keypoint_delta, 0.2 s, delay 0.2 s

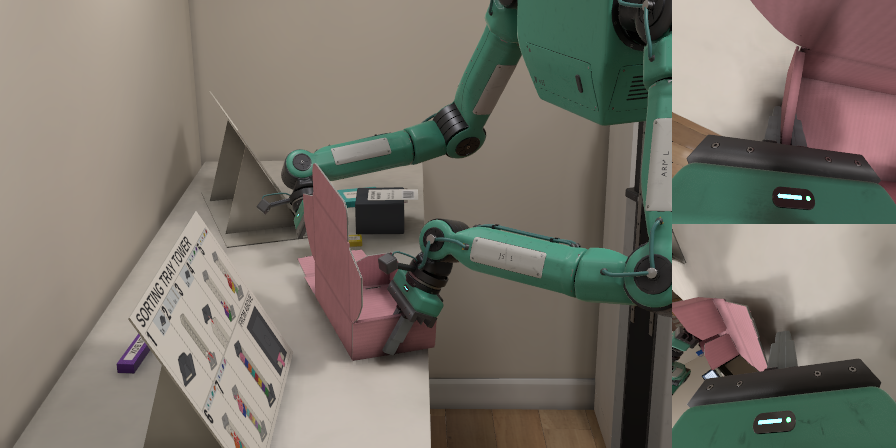R -57 788 1983, 20 76 -62, -22 65 73, 0. L 65 791 1598, -47 88 -3, -29 -12 95, 9. Base. Camera 812, -1 34 94, 100 3 0

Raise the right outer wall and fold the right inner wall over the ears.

R508501476502497496500503503 L499502503503501487498498504 B500500500
